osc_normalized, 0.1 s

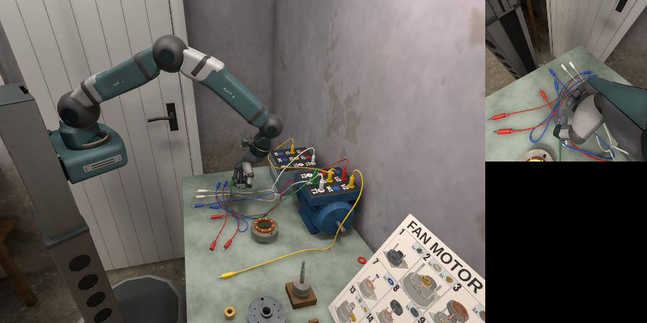R 395 -357 105, -45 -33 -83, 9 91 -41, 12, tips 17 28 106, 18 66 107, 6 44 74. Base. Camera -112 -967 657, 56 67 -49, 75 -66 -3

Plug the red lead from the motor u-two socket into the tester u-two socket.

[-0.037, 0.037, -0.028, 0.095, 0.069, 0.035, 0.74, 0.000, 0.000, 0.000, 0.000, 0.000, 0.000, 0.000, 0.000, 0.000, 0.000, 0.000, 0.000]
